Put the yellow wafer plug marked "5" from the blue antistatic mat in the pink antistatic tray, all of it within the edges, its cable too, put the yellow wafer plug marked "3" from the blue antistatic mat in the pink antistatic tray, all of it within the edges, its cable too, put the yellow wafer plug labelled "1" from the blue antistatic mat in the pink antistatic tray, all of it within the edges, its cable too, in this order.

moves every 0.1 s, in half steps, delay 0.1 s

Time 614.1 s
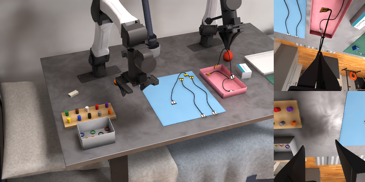C536 R495705521499600502589500545075 L595689573515591460594499534002

hold
hold
hold
hold
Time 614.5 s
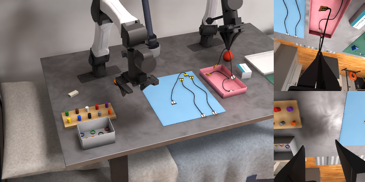C536 R495705521499600502589500545075 L595689573515591461594499534002

hold
hold
L501508498499498502500
L501522498499496502500
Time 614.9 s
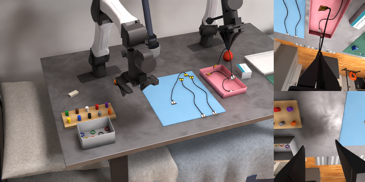C536 R495705521499600502589500545075 L595690573515591461594500534002

L502542499500494500500
L502560499
L501564502500502500500
L500560508502512501500
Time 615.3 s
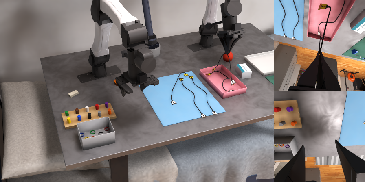C536 R495705521499600502589500545075 L595698573515591462593499536002

L497550516504524501500
L494544519508536502500
L492540519508540502500
L495536517508540500500
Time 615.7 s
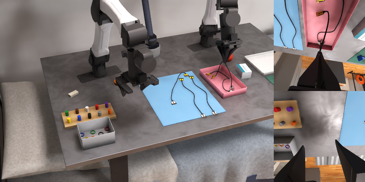C536 R495705521499600502589500545075 L594708575508593463598499519002

L499534512509540498500
L502532507511542499500
L503536503511542499500
L501538502511542499500
